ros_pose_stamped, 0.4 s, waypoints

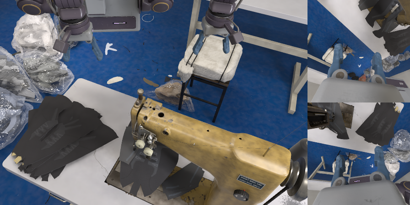R 367 -18 509, 0 0 -100, 0 -100 0, 72. L 353 338 506, 0 0 -100, 0 -100 0, 72. Base. Camera 912 119 967, -63 7 -77, 8 100 2
right_pose: {position: {x: 0.3669, y: -0.0176, z: 0.5088}, orientation: {x: 1.000, y: 0.000, z: -0.001, w: 0.001}}
right_gripper: {position: 0.0720}
left_pose: {position: {x: 0.3525, y: 0.3385, z: 0.5060}, orientation: {x: 1.000, y: 0.000, z: 0.001, w: 0.001}}
left_gripper: {position: 0.0720}
base: {forward: 0.0000, left: 0.0000, turn_left: 0.000}

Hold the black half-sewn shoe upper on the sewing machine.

right_pose: {position: {x: 0.3675, y: -0.0177, z: 0.5090}, orientation: {x: 1.000, y: 0.000, z: 0.000, w: 0.000}}
left_pose: {position: {x: 0.3533, y: 0.3384, z: 0.5063}, orientation: {x: 1.000, y: 0.000, z: 0.000, w: 0.000}}
base: {forward: 0.0396, left: -0.0946, turn_left: 0.239}
